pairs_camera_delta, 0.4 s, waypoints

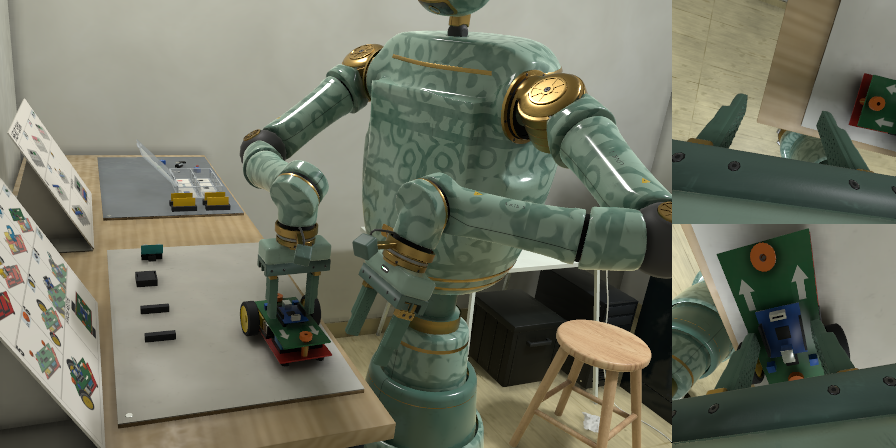R -76 141 1048, -9 94 34, -91 6 -41, 56. L 44 163 869, -39 91 16, -41 -33 85, 76. Base. Camera 1410, 9 -94 -33

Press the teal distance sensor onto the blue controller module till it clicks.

R: position x=-14 y=-32 z=+5 rotation rx=-0.8 ry=+4.1 rz=+1.6 | L: position x=+0 y=+0 z=+0 | base forward=+0 left=+0 turn_left=+0.0
